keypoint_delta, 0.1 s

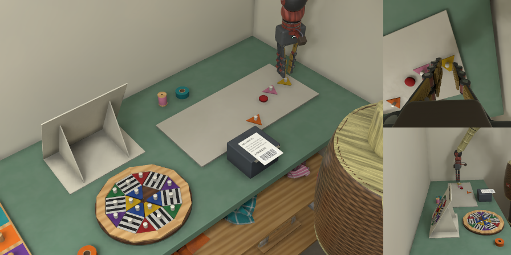R 295 1003 1369, -1 100 -1, 93 1 36, 24. Camera 1066, -3 68 73, 100 5 0

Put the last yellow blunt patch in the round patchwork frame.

R500501500501500502501500502
